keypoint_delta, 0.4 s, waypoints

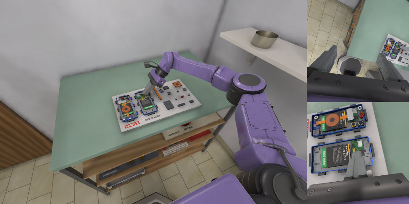R -40 488 516, -59 77 -24, -38 0 92, 0. L -485 144 217, 6 94 32, 82 -23 52, 94. Base. Head -22 48. Camera 529, 0 74 67, 100 0 0

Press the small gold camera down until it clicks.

R500512500501501496498501504 L500500501500501499500501499 B500500500 E500500
